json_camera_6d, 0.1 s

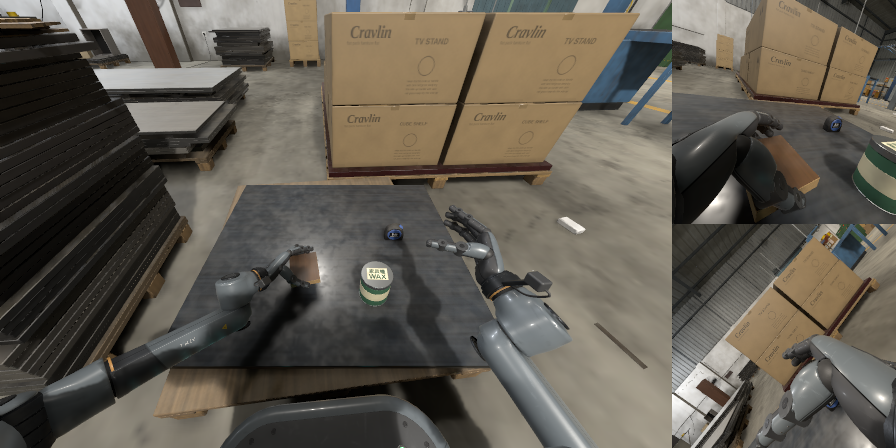R 238 8 495, -77 -45 45, 64 -56 53, 96, tips 17 -13 122, 29 106 124, 6 107 125, -18 107 121. L -90 143 700, 78 38 50, -1 81 -59, 96, tips 16 0 123, 30 -115 118, 6 -117 119, -19 -116 117. Camera 778, 0 -74 -68
{"right": {"position": [0.238, 0.008, 0.495], "rotation": [-0.012, -0.697, -0.717, 0.635, -0.559, 0.533], "gripper": 0.096, "thumb": [0.017, -0.013, 0.122], "index": [0.029, 0.106, 0.124], "middle": [0.006, 0.107, 0.125], "ring": [-0.018, 0.107, 0.121]}, "left": {"position": [-0.090, 0.143, 0.700], "rotation": [0.624, -0.452, -0.637, -0.014, 0.809, -0.587], "gripper": 0.096, "thumb": [0.016, 0.000, 0.123], "index": [0.030, -0.115, 0.118], "middle": [0.006, -0.117, 0.119], "ring": [-0.019, -0.116, 0.117]}}

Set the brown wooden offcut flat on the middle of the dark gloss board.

{"right": {"position": [0.238, 0.008, 0.495], "rotation": [-0.011, -0.696, -0.718, 0.635, -0.559, 0.533], "gripper": 0.096, "thumb": [0.017, -0.013, 0.122], "index": [0.029, 0.106, 0.124], "middle": [0.006, 0.107, 0.125], "ring": [-0.018, 0.107, 0.121]}, "left": {"position": [-0.063, 0.115, 0.730], "rotation": [0.648, -0.513, -0.564, 0.130, 0.803, -0.581], "gripper": 0.085, "thumb": [0.012, -0.023, 0.121], "index": [0.030, -0.115, 0.118], "middle": [0.006, -0.117, 0.119], "ring": [-0.016, -0.095, 0.124]}}
